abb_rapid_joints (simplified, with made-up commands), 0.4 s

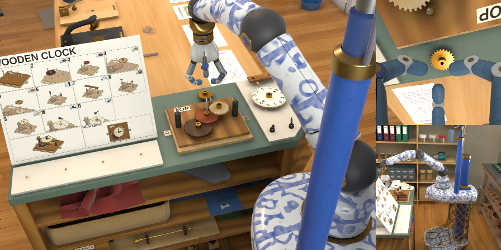R joints -24 46 -19 66 13 70 -36, 620 128 985, -1 -4 -100, 74 68 -3, 32, tips 0 -24 133, 21 12 133, -21 12 133. Torso joints 548. Base. Camera -460 483 1788, 73 -19 -65, -29 -95 -5
MoveAbsJ [-24.2,46.5,-19.3,66.2,12.5,70.4,-36.5], v10, fine, tool0;
g_MoveTo 31.9;
Set_thumb [0.0,-24.2,132.7];
Set_index [20.9,11.8,132.6];
Set_middle [-20.6,11.8,132.7];
Set_torso [548.3];
Set_base [0.0,0.0,0.0];

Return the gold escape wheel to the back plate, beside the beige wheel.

MoveAbsJ [-21.7,50.8,-17.1,62.9,13.2,68.5,-41.3], v100, fine, tool0;
g_MoveTo 31.7;
Set_thumb [0.0,-24.4,132.7];
Set_index [21.0,11.9,132.5];
Set_middle [-20.7,11.9,132.9];
